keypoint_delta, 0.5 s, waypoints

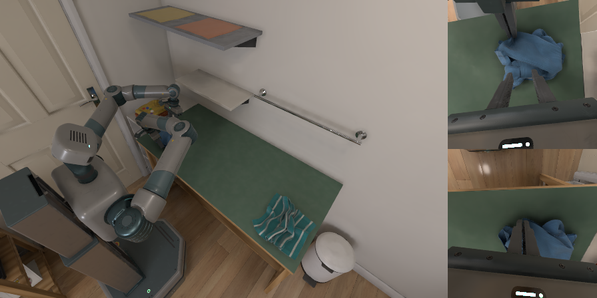R -404 965 932, 14 98 17, -62 -4 78, 3. L -333 895 1034, -15 97 -17, -75 0 67, 45. Base. Camera 995, 1 73 68, 100 -2 0

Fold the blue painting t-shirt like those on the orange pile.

R511444473489502493494503486 L500500500 B500500500
